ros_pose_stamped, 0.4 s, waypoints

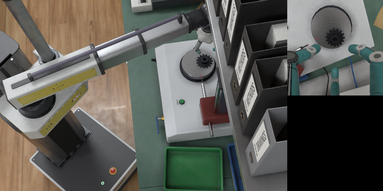R 411 681 1114, -1 0 -100, 21 98 0, 65, tips 0 -42 147, 34 20 147, -34 20 147. Camera 889 -129 2646, -33 27 -91, 77 63 -9
pose: {position: {x: 0.4113, y: 0.6806, z: 1.1141}, orientation: {x: -0.107, y: -0.994, z: 0.001, w: 0.004}}
gripper: {position: 0.0647}
thumb: {thumb_x: 0.0000, thumb_y: -0.0420, thumb_z: 0.1468}
index: {index_x: 0.0342, index_y: 0.0197, index_z: 0.1469}
middle: {middle_x: -0.0342, middle_y: 0.0197, middle_z: 0.1469}

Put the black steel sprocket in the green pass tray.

pose: {position: {x: 0.4110, y: 0.6805, z: 1.0063}, orientation: {x: -0.107, y: -0.994, z: 0.000, w: 0.005}}
gripper: {position: 0.0611}
thumb: {thumb_x: 0.0000, thumb_y: -0.0388, thumb_z: 0.1463}
index: {index_x: 0.0335, index_y: 0.0197, index_z: 0.1463}
middle: {middle_x: -0.0335, middle_y: 0.0197, middle_z: 0.1463}
